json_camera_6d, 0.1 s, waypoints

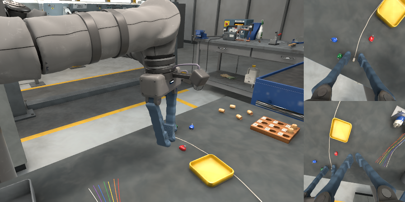R 33 88 486, 9 94 34, -54 34 -77, 8. L 53 92 651, 21 94 26, -54 34 -77, 25. Camera 359, 0 -92 -40
{"right": {"position": [0.033, 0.088, 0.486], "rotation": [0.838, 0.113, -0.534, -0.538, 0.335, -0.773], "gripper": 0.008}, "left": {"position": [0.053, 0.092, 0.651], "rotation": [0.814, -0.019, -0.580, -0.541, 0.337, -0.770], "gripper": 0.025}}

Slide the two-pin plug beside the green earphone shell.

{"right": {"position": [0.033, 0.088, 0.487], "rotation": [0.841, 0.109, -0.530, -0.533, 0.337, -0.776], "gripper": 0.009}, "left": {"position": [0.052, 0.077, 0.643], "rotation": [0.774, 0.025, -0.632, -0.606, 0.316, -0.730], "gripper": 0.026}}
